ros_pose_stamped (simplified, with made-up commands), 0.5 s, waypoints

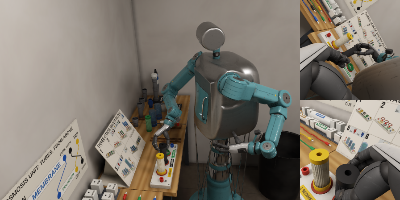R 379 75 130, 0 54 -84, 100 0 0, 34, tips 15 22 124, 24 71 125, 6 72 125. L 63 203 218, 24 -97 3, -91 -22 34, 96, tips 15 12 123, 21 -106 124, 4 -106 125. Base. Camera 556 1287 1017, -10 -90 -42, -98 15 -9
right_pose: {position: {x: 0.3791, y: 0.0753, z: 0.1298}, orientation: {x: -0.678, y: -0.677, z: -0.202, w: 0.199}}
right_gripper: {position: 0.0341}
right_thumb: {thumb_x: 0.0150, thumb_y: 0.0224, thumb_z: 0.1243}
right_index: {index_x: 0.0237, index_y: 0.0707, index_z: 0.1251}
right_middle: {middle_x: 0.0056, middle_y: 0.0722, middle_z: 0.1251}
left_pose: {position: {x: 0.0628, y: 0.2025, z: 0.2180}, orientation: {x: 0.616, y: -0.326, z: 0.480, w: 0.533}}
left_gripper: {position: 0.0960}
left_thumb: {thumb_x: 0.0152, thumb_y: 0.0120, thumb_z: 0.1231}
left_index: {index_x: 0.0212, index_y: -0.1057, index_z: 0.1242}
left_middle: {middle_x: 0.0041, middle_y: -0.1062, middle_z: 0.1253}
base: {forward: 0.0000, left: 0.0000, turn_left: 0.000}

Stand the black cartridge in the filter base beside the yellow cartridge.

right_pose: {position: {x: 0.3793, y: 0.0745, z: 0.1179}, orientation: {x: -0.679, y: -0.675, z: -0.202, w: 0.205}}
right_gripper: {position: 0.0190}
right_thumb: {thumb_x: 0.0167, thumb_y: 0.0483, thumb_z: 0.1164}
right_index: {index_x: 0.0218, index_y: 0.0573, index_z: 0.1225}
right_middle: {middle_x: 0.0055, middle_y: 0.0593, middle_z: 0.1211}
left_pose: {position: {x: 0.0629, y: 0.2029, z: 0.2179}, orientation: {x: 0.615, y: -0.326, z: 0.480, w: 0.533}}
left_thumb: {thumb_x: 0.0151, thumb_y: 0.0119, thumb_z: 0.1231}
base: {forward: 0.0005, left: -0.0001, turn_left: 0.000}
